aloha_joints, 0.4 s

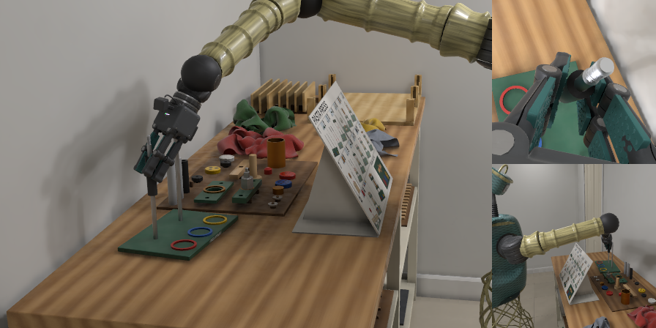R joints 109 37 61 92 -98 -40 36, 945 -129 170, 55 26 -79, 43 -90 0, 20. Torso joints 675. Base. Camera 1097 1525 643, -20 -94 -27, -97 22 -4
[1.896, 0.652, 1.071, 1.606, -1.706, -0.696, 0.635, 0.18, 0.675, 0.000, 0.000, 0.000]

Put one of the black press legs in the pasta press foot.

[1.834, 0.641, 1.047, 1.597, -1.791, -0.641, 0.692, 0.08, 0.675, 0.000, 0.000, 0.000]
